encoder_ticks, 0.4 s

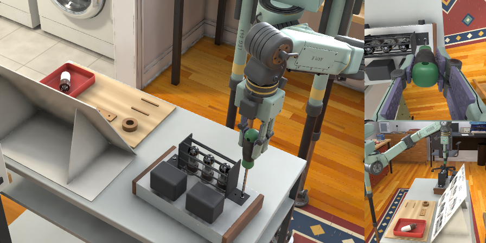R joints -52 110 69 72 76 115 167, 760 124 228, 1 0 -100, 25 97 0, 31. Torso joints 608. Base. Camera 1632 356 1037, -69 -32 -65, -45 89 4
1459,3298,2829,2871,2915,3359,3948,31,608,0,0,2048

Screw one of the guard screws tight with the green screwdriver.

1459,3303,2827,2868,2912,3361,3932,19,608,0,0,2048
